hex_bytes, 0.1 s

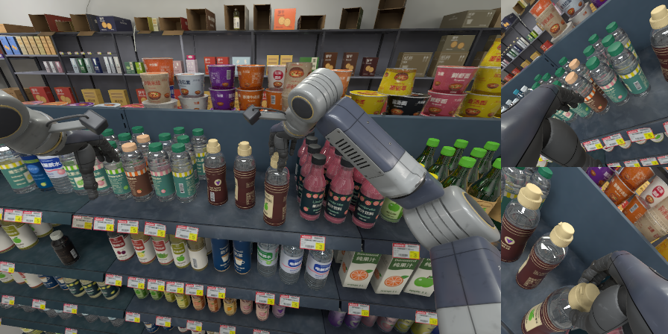R 73 253 493, -1 99 13, -15 -13 98, 34, tips 15 21 124, 22 70 125, 4 70 126, -12 63 122, -28 66 109. L -324 234 395, -3 98 20, 15 21 -97, 96, tips 15 12 123, 21 -106 124, 4 -106 125, -13 -107 122, -28 -104 102. Camera 457, 0 48 88, 100 0 0

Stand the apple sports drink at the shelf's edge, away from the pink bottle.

800800800800800800A1D8007E38017FF80E8017FF81A7F380081A8007FF81B800800800800800800800000800800800800800800800800800800800800800800800
